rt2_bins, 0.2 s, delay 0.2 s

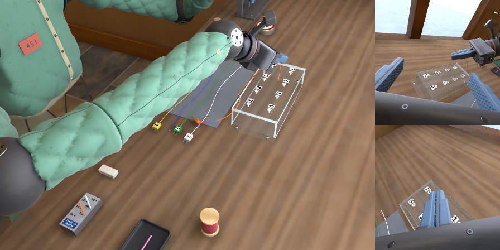R 830 111 153, 50 68 -54, 81 -59 -1, 0. L 745 305 219, 69 -69 -22, -68 -72 12, 110. Camera 972 -716 709, -33 65 -69, 91 40 -5

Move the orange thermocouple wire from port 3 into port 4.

0 129 129 128 129 127 128 255 128 128 128 128 128 128 0
